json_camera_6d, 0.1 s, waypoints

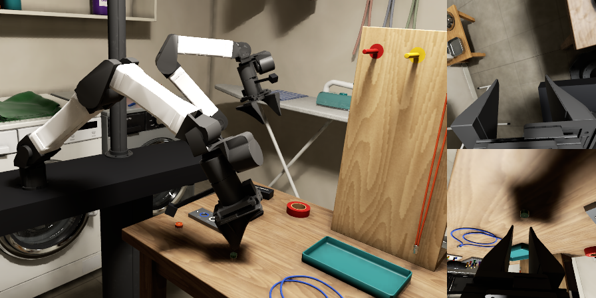R 23 199 875, 45 86 23, 9 -30 95, 26. L 162 -110 1381, 35 92 20, -78 40 -49, 75. Camera 493, 6 -95 -30
{"right": {"position": [0.023, 0.199, 0.875], "rotation": [-0.889, 0.405, 0.213, 0.092, -0.297, 0.951], "gripper": 0.026}, "left": {"position": [0.162, -0.110, 1.381], "rotation": [0.529, -0.014, -0.849, -0.775, 0.399, -0.489], "gripper": 0.075}}

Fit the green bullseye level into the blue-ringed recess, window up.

{"right": {"position": [0.023, 0.206, 0.879], "rotation": [-0.891, 0.401, 0.212, 0.092, -0.298, 0.950], "gripper": 0.026}, "left": {"position": [0.162, -0.110, 1.381], "rotation": [0.528, -0.014, -0.849, -0.776, 0.399, -0.489], "gripper": 0.075}}
